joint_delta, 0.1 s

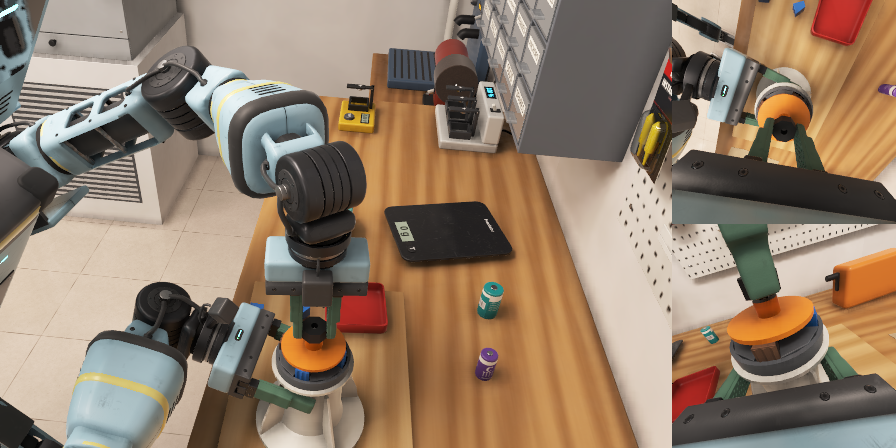R joints 113 3 -91 100 7 -95 -88, 596 75 101, 96 3 -26, 3 -100 -1, 79. L joints 152 9 -111 60 -56 93 151, 596 75 194, 0 0 -100, 97 26 0, 29. Torso joints 353. Base. Camera 703 -403 729, -15 78 -61, 97 23 5

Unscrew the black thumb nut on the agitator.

R500500499501500500499491 L505494486494511501606511 B500500500
